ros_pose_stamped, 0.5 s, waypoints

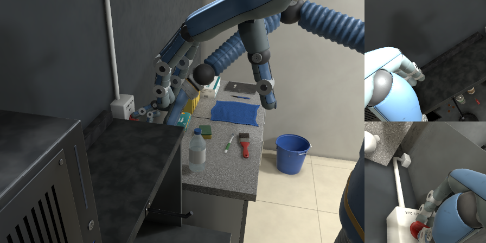R 960 -128 321, 97 18 -14, -21 49 -85, 8, tips 23 58 197, 42 91 200, 12 93 200, -19 65 99. L 577 381 704, 0 0 -100, -100 0 0, 154, tips 26 17 196, 37 -167 198, 7 -168 200, -22 -169 194. Camera 500 954 970, 22 -84 -49, -97 -25 0
right_pose: {position: {x: 0.9598, y: -0.1279, z: 0.3206}, orientation: {x: -0.431, y: 0.621, z: -0.268, w: 0.598}}
right_gripper: {position: 0.0081}
right_thumb: {thumb_x: 0.0228, thumb_y: 0.0581, thumb_z: 0.1974}
right_index: {index_x: 0.0417, index_y: 0.0906, index_z: 0.1996}
right_middle: {middle_x: 0.0115, middle_y: 0.0935, middle_z: 0.1996}
right_ring: {ring_x: -0.0185, ring_y: 0.0647, ring_z: 0.0986}
left_pose: {position: {x: 0.5775, y: 0.3805, z: 0.7043}, orientation: {x: 0.707, y: -0.707, z: 0.001, w: 0.001}}
left_gripper: {position: 0.1536}
left_thumb: {thumb_x: 0.0264, thumb_y: 0.0173, thumb_z: 0.1964}
left_index: {index_x: 0.0371, index_y: -0.1670, index_z: 0.1985}
left_middle: {middle_x: 0.0070, middle_y: -0.1677, middle_z: 0.1996}
left_ring: {ring_x: -0.0221, ring_y: -0.1686, ring_z: 0.1936}

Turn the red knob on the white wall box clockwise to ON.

right_pose: {position: {x: 0.9615, y: -0.1306, z: 0.3173}, orientation: {x: -0.185, y: 0.733, z: -0.040, w: 0.654}}
right_gripper: {position: 0.0000}
right_thumb: {thumb_x: 0.0291, thumb_y: 0.0844, thumb_z: 0.1886}
right_index: {index_x: 0.0394, index_y: 0.0783, index_z: 0.1952}
right_middle: {middle_x: 0.0103, middle_y: 0.0793, middle_z: 0.1936}
right_ring: {ring_x: -0.0186, ring_y: 0.0666, ring_z: 0.0917}
left_pose: {position: {x: 0.5816, y: 0.3806, z: 0.7027}, orientation: {x: 0.707, y: -0.707, z: 0.000, w: 0.001}}
